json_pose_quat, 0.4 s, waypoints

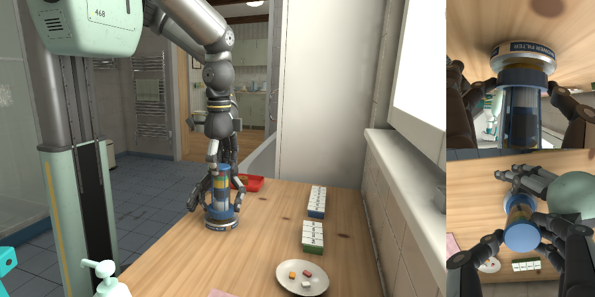R 517 -91 158, 1 1 -100, 0 100 1, 45, tips 0 -29 143, 23 22 145, 0 33 146, -23 23 145. L 513 -85 46, 21 -68 -71, 96 29 1, 65, tips 0 44 145, 23 -81 144, 0 -38 146, -23 -81 144. Base. Camera 773 -702 385, -36 90 -25, 93 38 0
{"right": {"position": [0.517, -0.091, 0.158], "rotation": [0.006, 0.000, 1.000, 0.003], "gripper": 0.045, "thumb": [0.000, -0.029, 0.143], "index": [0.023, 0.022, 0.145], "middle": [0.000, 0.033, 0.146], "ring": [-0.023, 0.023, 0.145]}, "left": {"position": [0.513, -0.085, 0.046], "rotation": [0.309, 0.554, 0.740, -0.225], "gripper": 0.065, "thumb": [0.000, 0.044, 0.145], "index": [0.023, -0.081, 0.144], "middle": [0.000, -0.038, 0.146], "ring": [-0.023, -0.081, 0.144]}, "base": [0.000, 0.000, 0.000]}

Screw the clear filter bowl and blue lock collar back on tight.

{"right": {"position": [0.515, -0.091, 0.148], "rotation": [0.002, -0.001, 1.000, 0.002], "gripper": 0.030, "thumb": [0.000, 0.007, 0.127], "index": [0.023, 0.008, 0.141], "middle": [0.000, 0.007, 0.139], "ring": [-0.023, 0.007, 0.140]}, "left": {"position": [0.518, -0.087, 0.045], "rotation": [0.222, 0.754, 0.535, -0.310], "gripper": 0.049, "thumb": [0.000, 0.026, 0.142], "index": [0.023, -0.079, 0.145], "middle": [0.000, -0.012, 0.141], "ring": [-0.023, -0.079, 0.145]}}
